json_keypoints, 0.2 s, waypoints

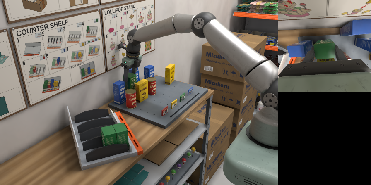R 761 -81 132, 20 0 -98, 4 -100 0, 57. Base. Camera -77 885 688, 56 -69 -45, -79 -61 -3
{"arm": {"points": [736.3, -82.0, 249.1, 759.3, -43.0, 131.5, 762.3, -119.8, 131.8]}, "base": [0.0, 0.0, 0.000]}

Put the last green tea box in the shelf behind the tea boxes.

{"arm": {"points": [736.2, -85.1, 341.8, 754.6, -46.4, 224.3, 767.0, -116.1, 224.6]}, "base": [-0.3, 0.0, 0.000]}
